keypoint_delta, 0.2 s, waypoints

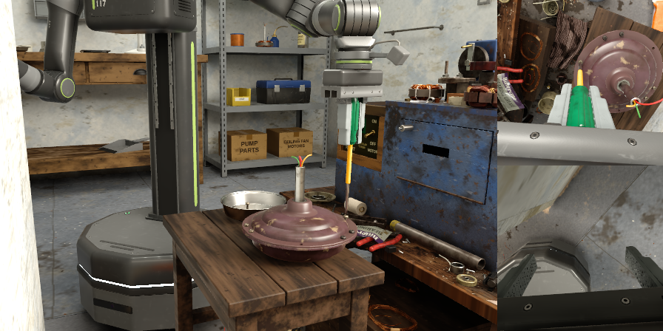R -678 154 1128, 0 100 0, -93 0 37, 110. L 185 118 806, 0 100 0, -81 0 -59, 20. Camera 778, 0 21 98, 100 0 0

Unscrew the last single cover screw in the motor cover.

R500500500 L500500499513501518485501483
